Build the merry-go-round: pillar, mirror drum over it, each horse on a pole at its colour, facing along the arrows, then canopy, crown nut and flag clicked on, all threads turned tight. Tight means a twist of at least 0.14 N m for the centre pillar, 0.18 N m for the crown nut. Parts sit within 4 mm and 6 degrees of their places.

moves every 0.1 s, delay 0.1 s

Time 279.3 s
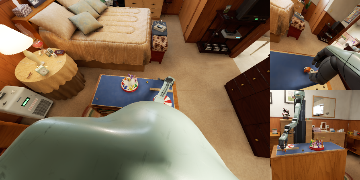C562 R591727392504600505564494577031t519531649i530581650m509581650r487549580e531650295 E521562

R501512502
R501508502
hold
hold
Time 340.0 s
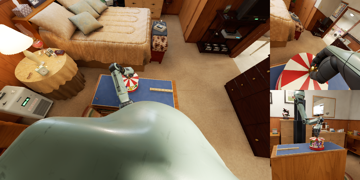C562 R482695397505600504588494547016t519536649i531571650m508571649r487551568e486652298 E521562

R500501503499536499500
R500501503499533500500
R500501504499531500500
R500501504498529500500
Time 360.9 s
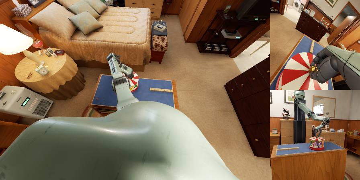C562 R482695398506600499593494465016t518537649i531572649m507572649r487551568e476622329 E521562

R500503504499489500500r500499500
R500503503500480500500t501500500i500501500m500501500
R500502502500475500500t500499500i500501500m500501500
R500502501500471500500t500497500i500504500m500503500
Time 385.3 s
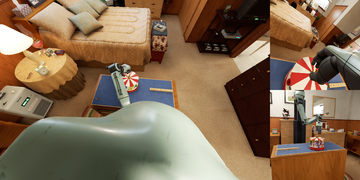C562 R471686397503600505550494587025t520534648i531579650m508578649r487549579e487656291 E521562

R452503491499481501500t500499500i500500501m500501500r500500499
R449505488499482501500t500499501i500501501m500500499
R449506484500483500500t500504500i500498500m500498500r500500499
R449508482500484501500t500499501i500499500m500501501r500500501
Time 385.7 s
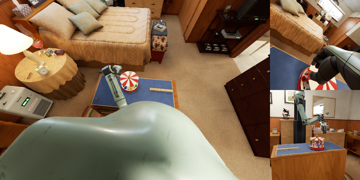C562 R447686392502600506520494598025t519533648i531579650m508577649r487549579e482656287 E521562

R450509479500485501500t500499500
R452510477500486501500i500501500
R454512474500487501500i500501500
R456514472500487501500
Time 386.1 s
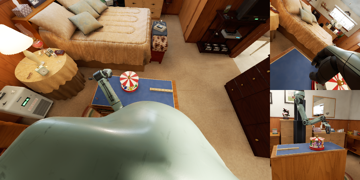C562 R427689383501600506500494600025t519534648i531577650m508578650r487549580e479657284 E521562

R458516470499486501500
R459518469499486501500
R462521468500487501500
R465525467500487500500
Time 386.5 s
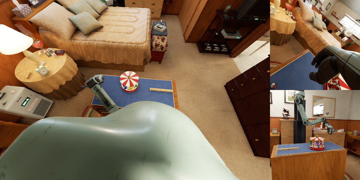C562 R408695370499600506480494598025t519534648i531578650m508578650r487549580e477658278 E521562

R470531467499487500500
R474535469499488501500
R481538476500490501500
R488539484500493501500
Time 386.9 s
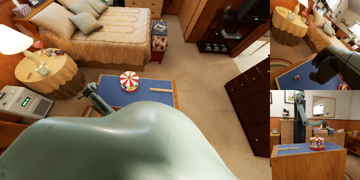C562 R394707355499600506461494592025t519534648i531578650m508578650r487549580e476660273 E521562

R495532492
R499522498499499501500
R500511501
R500504502
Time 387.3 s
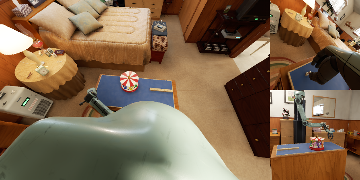C562 R390721350498600505455494589025t519534648i531578650m508578650r487549580e477660271 E521562

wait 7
R501501501
hold
hold
hold
R500504501500503500500
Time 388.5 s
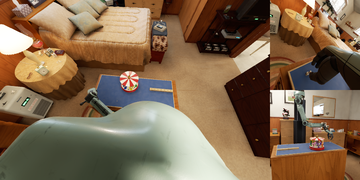C562 R390721350497600505455494589025t519534648i531578650m508578650r487549580e477660271 E521562

R500507501500506500500
R500510502500508500500
R500512502500510500500
R500513501500511500500
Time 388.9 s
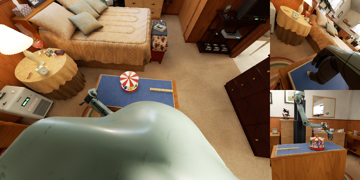C562 R390723350498600505462494592025t519534648i531578650m508578650r487549580e475660271 E521562

R500514501500509500500
R500518501500505500500
R500521501500502500500
R500519501
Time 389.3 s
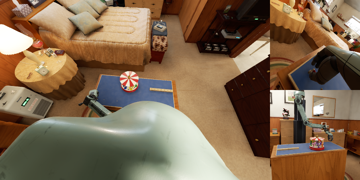C562 R390729351498600506475494597025t519534648i531578650m508578650r487549580e472659272 E521562

R500514501
R500508501
R500503501
hold
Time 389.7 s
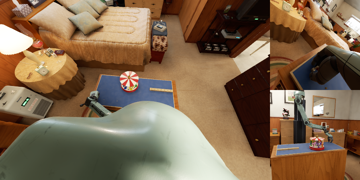C562 R390735351499600506475494597026t519533648i531578650m508578650r487549580e471658273 E521562

Rt500501501i500498500m500498500
Rt500504501i500494500m500494500
Rt500505500
Rt501507500i500494500m500494500
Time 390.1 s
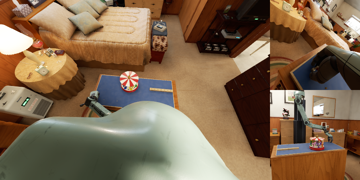C562 R390735351498600506475494597021t519534649i531574650m508575650r487549580e471658273 E521562

Rt500507500i500494500m500494500
Rt500508500i500494500m500494500
Rt501510499i500494500m500494500
Rt501512499i500494500m500494500
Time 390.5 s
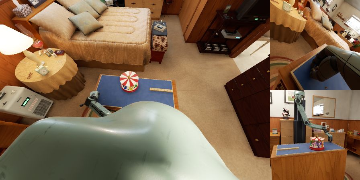C562 R390734351498600505475494597011t519537650i531567650m508567650r487549580e471658273 E521562

Rt501511498
Rt501507498i500498499m500498499
Rt501511496i499496498m500497497r500500498
Rt501516494i498494497m499494496r500500496
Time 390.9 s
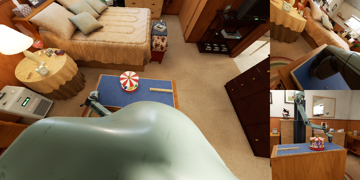C562 R390735351498600505475494597003t519542650i531564650m508565651r487549580e471658273 E521562

Rt501516495
R500502502i498493497r500500496
R500495502m500493497r500500497
R501487502r500500497
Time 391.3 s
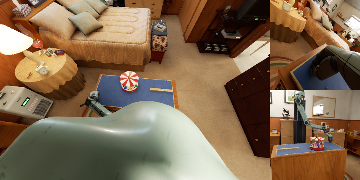C562 R390734351499600506475494597001t519544649i531564650m508564650r487549575e471658273 E521562

R502478502r500501497
R504470502
R508461505r500501497
R514456509
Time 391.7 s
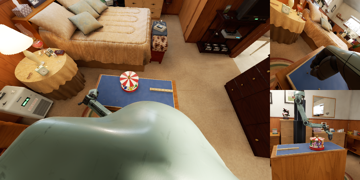C562 R392723351498600506475494597001t519544649i531564650m508564650r487550571e473659271 E521562

R522456513r500501497
R529460516
R534464520
R538468521r500501499
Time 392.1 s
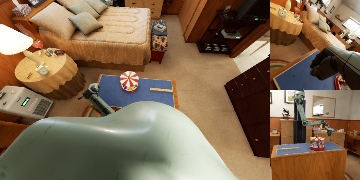C562 R402703356498600506475494597001t519544649i531564650m508564650r487551568e479661271 E521562

R541472522
R542475524
R543479525
R545482525
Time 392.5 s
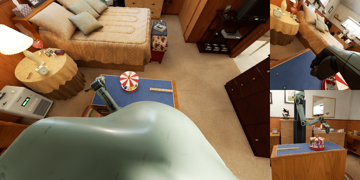C562 R420690366498600506475494597001t519544649i531564650m508564650r487552567e484662272 E521562

R545485525
R546487525
R547489526
R547491526
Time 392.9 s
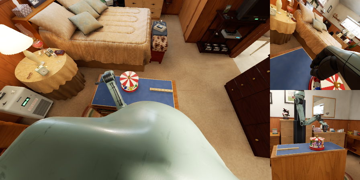C562 R440683376498600506475494597001t519544649i531564650m508564650r487552567e489661276 E521562

R547493526
R547495526
R547498526
R547500526
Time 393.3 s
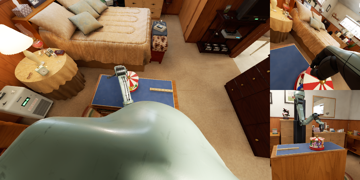C562 R461680387498600505475494597001t519544649i531564650m508564650r487552567e494660282 E521562

R544503524
R537505521
R526507515
R515509509
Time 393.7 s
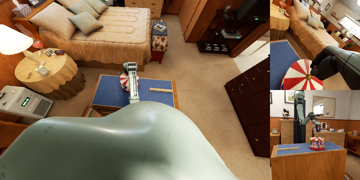C562 R479680396498600505475494597001t519544649i531564650m508564650r487552567e499658288 E521562

R506506505
R502503502
hold
hold
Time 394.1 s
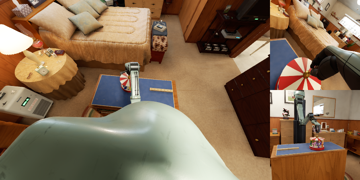C562 R482682397498600506475494597001t519544649i531564650m508564650r487552567e500658289 E521562

R500502502
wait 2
R500504501501500501500
R500506500503501502500
R501507500504501503500
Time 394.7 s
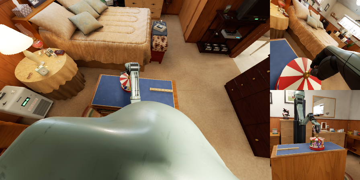C562 R482682397498600507475493597001t519544649i531564650m508564650r487552567e501658288 E521562

R501508500504500504500
R501510501503500503500
R501511501502500501500
R500510501
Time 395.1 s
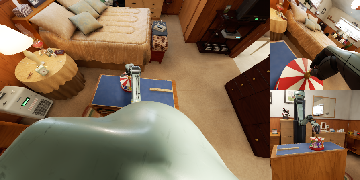C562 R482685397494599512476487596001t519544649i531564650m508564650r487552567e501660284 E521562

R500508502
R500508502
R500507501
R500506501
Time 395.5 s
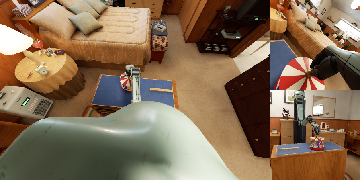C562 R482688397494599513476486596001t519544649i531564650m508564650r487552567e501660282 E521562

Ri499494498
R500503502
hold
Rt501517494i498493497m499492495
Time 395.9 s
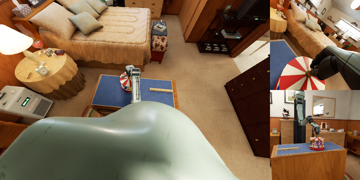C562 R482689397494599513476486596001t519544649i531564650m508564650r487552567e501661282 E521562

R500505502t502525490i497489495m499488493r500500501
R500507502t502528489i496487495m499486493
R500508502
R499507502r500500499
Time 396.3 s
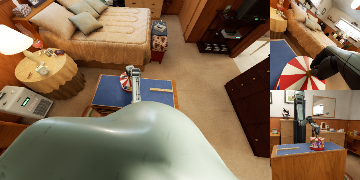C562 R482690397494599513476486596000t520545649i531563650m510564650r487552568e501661282 E521562

R499508501i497487494
R499510501
hold
hold
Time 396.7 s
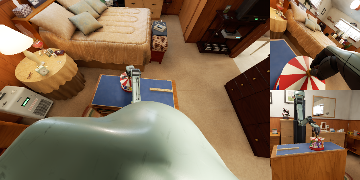C561 R482690398494599514476485596000t520545649i531563650m510564650r487552567e501661282 E521562

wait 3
R498506501
R498503501
R498501502
R498499502
R498498501
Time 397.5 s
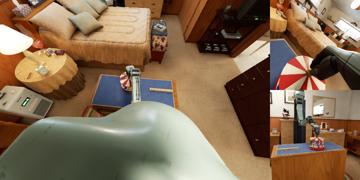C562 R482690397494599513476486596000t520545649i531563650m510564650r487551567e501661282 E521562

Rt503528488i497488495m496485491
hold
hold
Rt504526489i497491496m502493496
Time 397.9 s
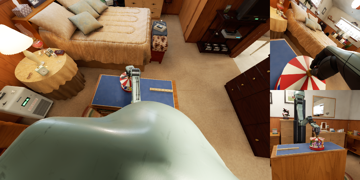C562 R482690396494599512476487596000t518547648i531559648m505559647r487551567e501661281 E521562

R499498506i498495498m501499500
Rm501499500
hold
Rm500498499
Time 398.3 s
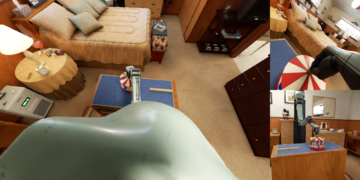C562 R482690396494599512476487596000t519551647i529552645m507554644r487551567e501661282 E521562

hold
R498501507t503523490
R498502507t503521491i499499499m500499500r500500501
Rt502509496i501507502m501507503r500499504
Rt501492501i502513503m501513504r500497508
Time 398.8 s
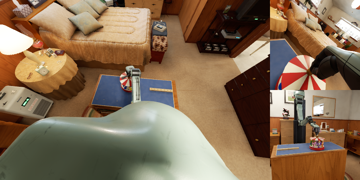C561 R482690396494599512476487596000t519551647i528553646m507554644r487552567e501661282 E521562

R498502507t500484502i503522505m501520506r500498507
Rt500483502i502519504m502522506r500499507
Rt501490501i502521504m502525507r500500505
Rt500497500i502525505m502525507
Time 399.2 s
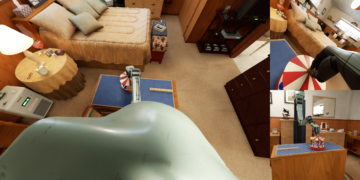C561 R482689397494599513476486596004t519538648i529560646m507562644r487549576e501661282 E521562

Ri501527505m503526507
Ri501526505m503525508
Ri500524504m503523507
Ri500522504m503520507
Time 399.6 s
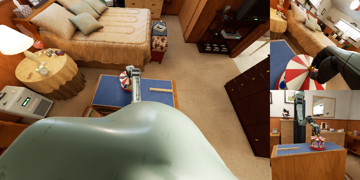C561 R482688397493599514476485596020t519535648i531573648m508575647r487549579e501661283 E521562

Ri500521504m503519507
Ri499520504
hold
Rm504513504
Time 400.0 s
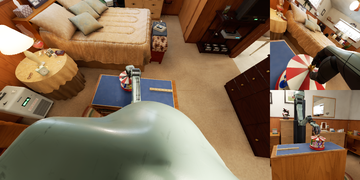C561 R482688397493599514476484596026t519535648i531578649m508581650r487549579e501661283 E521562

Rm504511504
R498510508m504510504
R498504508i499516503m504509504
R498496508i499515502m504507503
